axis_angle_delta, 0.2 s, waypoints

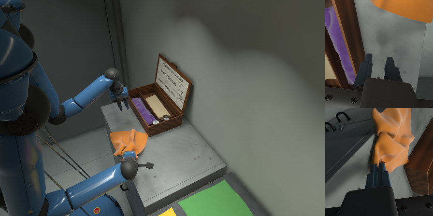R 346 -44 50, 29 67 -68, 27 63 73, 2. L 435 254 122, 15 -1 -99, -93 33 -15, 26. Base. Camera 177 -635 880, 38 66 -65, 87 -50 0

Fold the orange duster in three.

right position: 0.0 -0.6 0.0; rotation: -0.25 0.51 -0.82 0.6; gripper: 0.0
left position: 0.2 -0.9 0.1; rotation: 0.18 0.43 -0.89 0.6
base: 0.0 0.0 0.0
